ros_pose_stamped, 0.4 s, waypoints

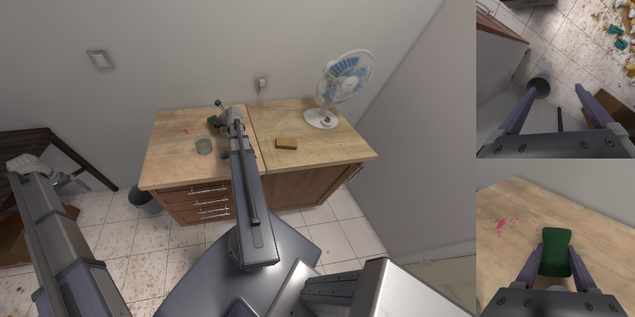R 610 -553 913, 75 -14 -65, -19 -98 0, 47. L 793 170 830, 0 0 -100, 0 100 0, 80. Camera 10 -58 1524, 41 -47 -78, -76 -65 0
right_pose: {position: {x: 0.6103, y: -0.5530, z: 0.9129}, orientation: {x: 0.904, y: -0.086, z: 0.416, w: 0.040}}
right_gripper: {position: 0.0468}
left_pose: {position: {x: 0.7928, y: 0.1696, z: 0.8297}, orientation: {x: 0.000, y: -1.000, z: 0.000, w: 0.000}}
left_gripper: {position: 0.0800}

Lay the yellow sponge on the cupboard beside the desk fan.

right_pose: {position: {x: 0.5902, y: -0.6357, z: 0.9176}, orientation: {x: 0.894, y: -0.125, z: 0.427, w: 0.058}}
right_gripper: {position: 0.0456}
left_pose: {position: {x: 0.7929, y: 0.1696, z: 0.8298}, orientation: {x: 0.000, y: -1.000, z: 0.000, w: 0.000}}
